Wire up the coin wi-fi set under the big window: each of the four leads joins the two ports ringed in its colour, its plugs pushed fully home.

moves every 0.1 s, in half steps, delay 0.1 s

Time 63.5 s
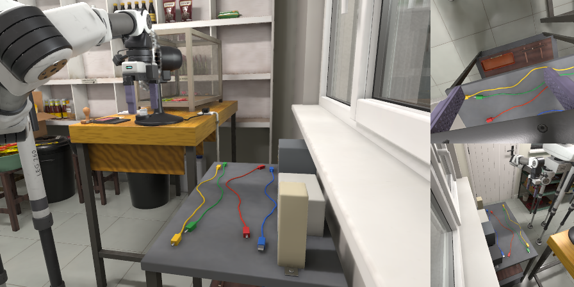C514 R447523448500600501526499597110e430487361

hold
B500503500
B501511500
B502520500
B502525500
B501523500
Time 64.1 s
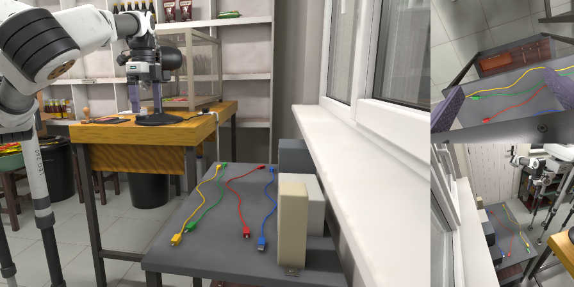C514 R449522453500600501526499597110e431487365

B501515500
hold
hold
hold
hold
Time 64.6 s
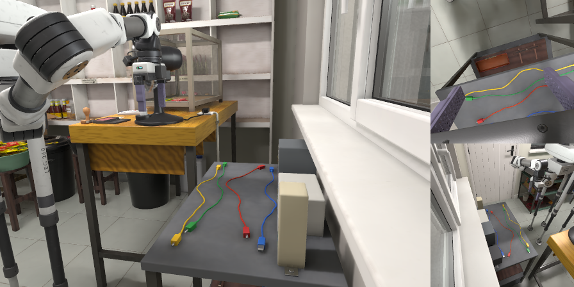C514 R451522458500600501526499597110e433487371

hold
hold
R504500502501504501460
R510500505501510504460
R524500513503520509460
R538502522504530510500
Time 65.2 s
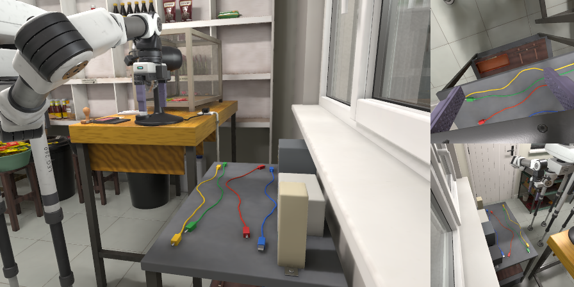C514 R452522458499600501530499596110e434487372

R551504528505534511500
R561506533507534510460
R565506535507534510460
R567508536507534510460
R567512536508534509500
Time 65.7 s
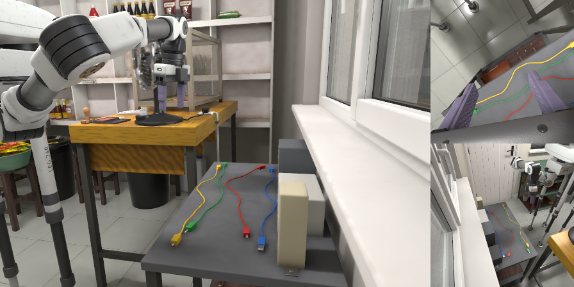C514 R465523466489599508556500583070e439487379

R568514535510536507500
R568516535511536509500
R567518536513534507500
R567522536511534506500
R568522535511534506500
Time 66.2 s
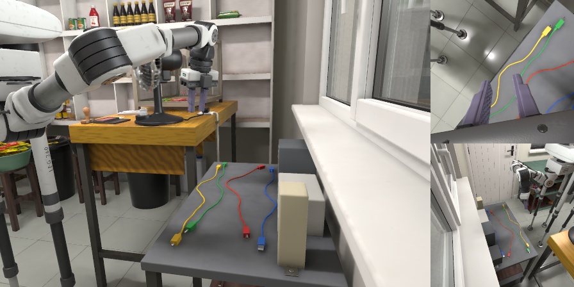C514 R482527475484597519578500563030e447491388

R568524535513534505500
R568526535513534505500
R568524535511536503500
R568524535513536502500
R567524533514534500500
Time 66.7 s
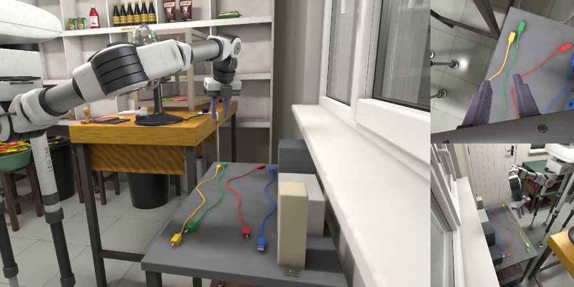C514 R502533486487593535595501532030e452497396

R567526533514534500500
R568524535514534500500
R568524535513534499500e511516526
R567524533514536498500e511514523
R567524533514536498500
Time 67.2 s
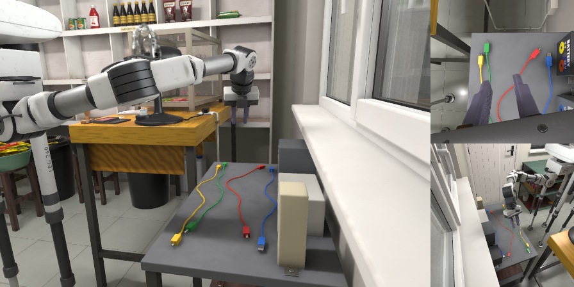C514 R518539494497588547600501504030e456503403

R567524533513536496500
R566526532513534496500
R560524529513534493500
R552522523513534493500
R536520518513536493500
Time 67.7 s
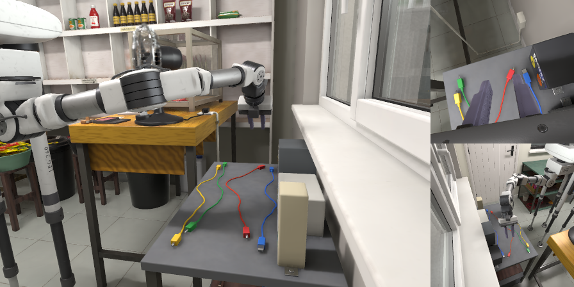C514 R537547504518581556595500469030e459508410

R524516511512534492500
R511508503509524495500
R504504502506514497500
R500502500503508497500
hold
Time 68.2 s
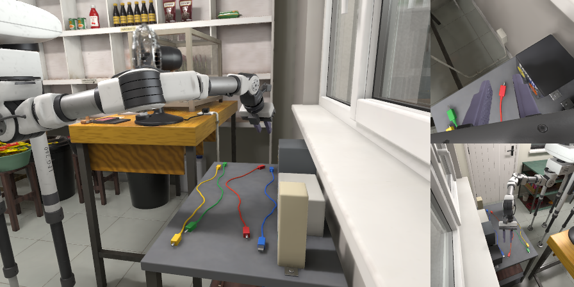C514 R543550506534575556585501447030e458507408

hold
hold
hold
R500510500e500508503
R500526500e500524503
R500542500e501542501
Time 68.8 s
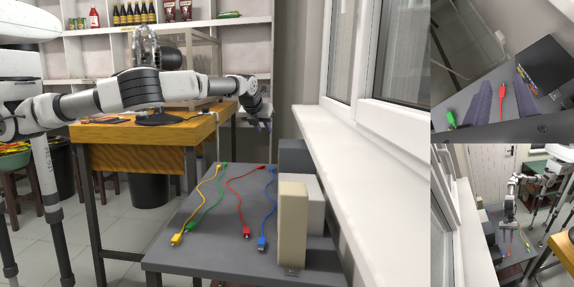C514 R543551506537574556584500445030e458507408

R500550500e501548499
R500556500e501548499
R500548500e500544500
R500542500e500542500
R500532500e499538501
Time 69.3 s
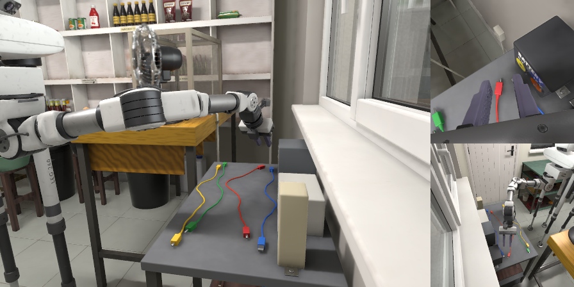C514 R543564506537574556584500445030e458519408

R500520500e499526501
hold
R500498500
hold
hold
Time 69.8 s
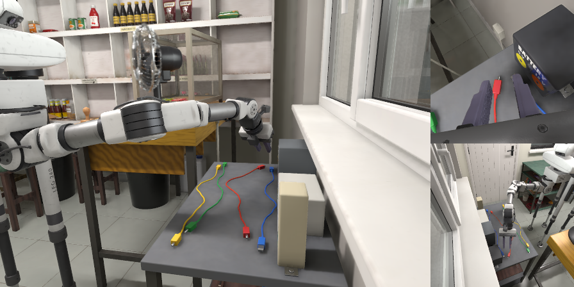C514 R543568506537574556584500445030e458525408

R500502500500500500495
R499500501500502500500
R494500500500504500500
R490500490500508500500
R487500477500510500500
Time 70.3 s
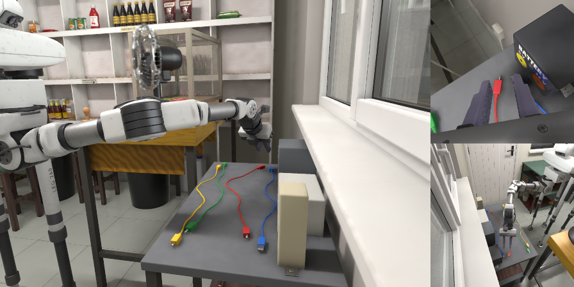C514 R542569507537574556583500444025e458524407

R483500453500512500500
R481500427500512500500
R480502406500514500500
R482506396500514500500
R485518393501512501500
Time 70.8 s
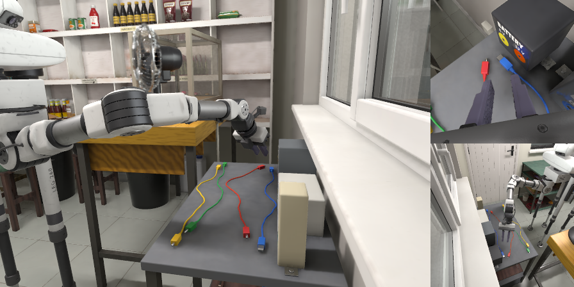C514 R538569494543574552577500437025e452517394

R489532398500512503500
R495544416499512501500
R499548438500512500500
R501540463500508500500
R503524483500504500500
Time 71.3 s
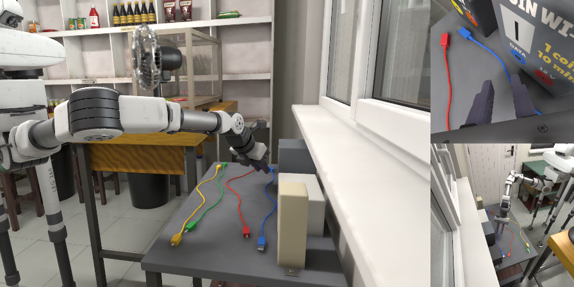C514 R536577468549574546568500427025e444517378

R502510496
hold
hold
hold
R507508504500502500500
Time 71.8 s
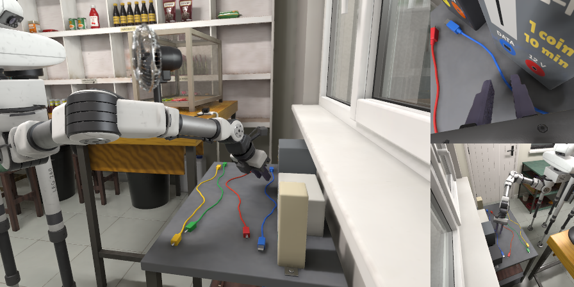C514 R536581465550574545567500426025e443518377

R512518510
R515528513
R515530513
R512522510
R507512507
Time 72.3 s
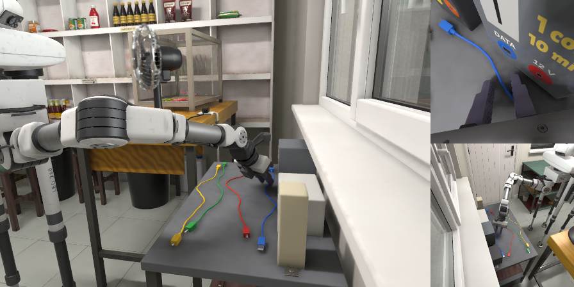C514 R540586468550574545566500425025e446521380

hold
hold
hold
R500500500499500501475
hold
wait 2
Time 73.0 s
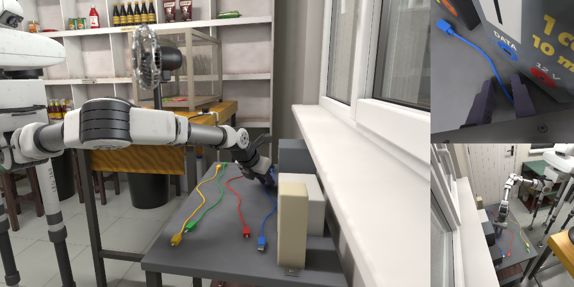C514 R540587469550575544566500425025e447522381

hold
hold
hold
hold
R494500500
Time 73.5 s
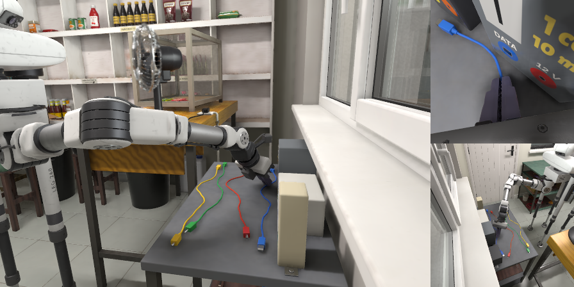C514 R540587469550575544566500425002e447522381

R484498498
R466496496
R445496494
R441498495
R456500497500500500500
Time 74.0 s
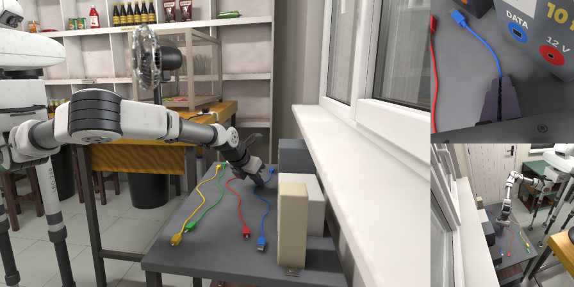C514 R532586468550575544566500425002e444518378

R476502501e490496487
R490502498
R497500500
hold
hold
R500500500500500500528
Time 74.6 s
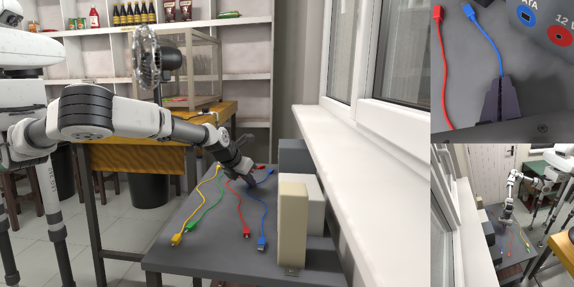C514 R527586467550575544566500425002e441515375

hold
hold
hold
hold
hold
R500496500499500499500
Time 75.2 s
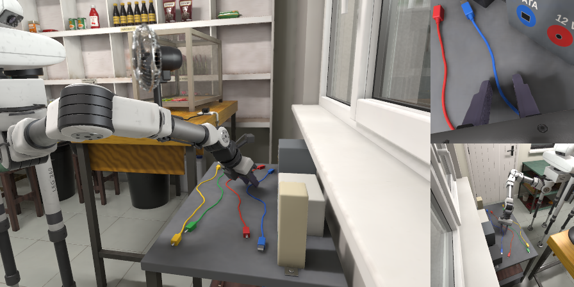C514 R527587467550575544566500425030e441515375

R501488501496498496500e497500497
R504478507493494493500e501508499
R508470517489492491500e507504507
R520470536486490488500
R535480560486490485500
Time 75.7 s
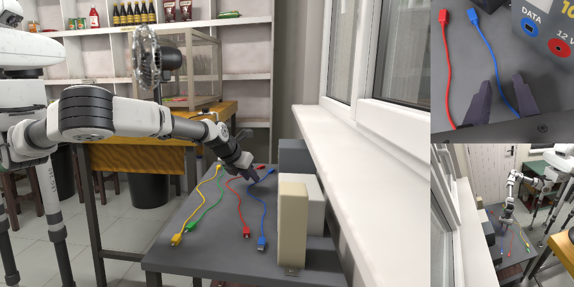C514 R528582469552574542569493428030e442516376

R547492576486490485500
R553498585485490484500
R550500579485490484500
R545500568486490485500
R535500546490492487500
